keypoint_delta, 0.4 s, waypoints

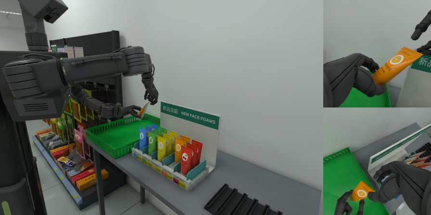R -70 250 989, -39 83 40, 82 51 -26, 32, tips 12 17 105, 20 62 105, 5 62 105, -9 34 56, -18 32 50. L -122 350 1035, 89 46 -8, -24 32 -92, 33, tips 12 -16 104, 19 -62 105, 5 -60 105, -8 -35 47, -18 -35 43. Base. Camera 535, 0 28 96, 100 -1 0

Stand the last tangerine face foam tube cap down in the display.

R495515515503507489485497491t500506500i500496500m500495500r500500499l500500500 L500500499503496515496504487t502479494i500512498m500510497r500499500l500500500 B500500500
